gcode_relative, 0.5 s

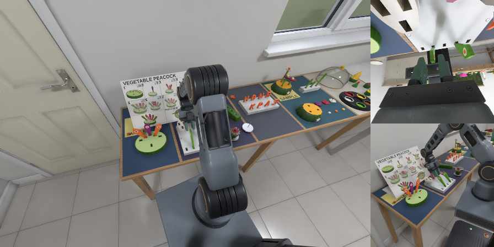R 428 -73 874, -52 7 -85, -13 -99 0, 26. Base. Head -24 52. Camera 9 136 1496, 57 -25 -78, -40 -92 0

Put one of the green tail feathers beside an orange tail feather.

G91 G1 X-18.2 Y1.8 Z-29.5 A0.0 B0.0 C0.0 S7.5
